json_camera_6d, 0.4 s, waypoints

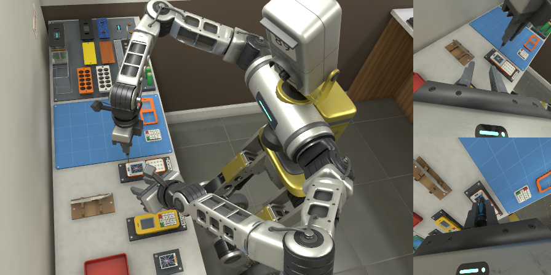R -232 25 1086, -12 60 79, 13 -78 62, 16. L -172 128 980, -65 -5 76, 65 -55 53, 34. Base. Camera 1006, 12 -61 -78
{"right": {"position": [-0.232, 0.025, 1.086], "rotation": [-0.984, -0.175, -0.020, 0.126, -0.777, 0.617], "gripper": 0.016}, "left": {"position": [-0.172, 0.128, 0.980], "rotation": [-0.388, -0.836, -0.389, 0.650, -0.547, 0.527], "gripper": 0.034}, "base": [0.000, 0.000, 0.000]}

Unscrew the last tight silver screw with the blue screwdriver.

{"right": {"position": [-0.233, 0.025, 1.084], "rotation": [-0.475, -0.729, 0.493, 0.872, -0.314, 0.376], "gripper": 0.000}, "left": {"position": [-0.172, 0.128, 0.981], "rotation": [-0.389, -0.836, -0.388, 0.650, -0.547, 0.527], "gripper": 0.034}, "base": [0.000, 0.000, 0.000]}
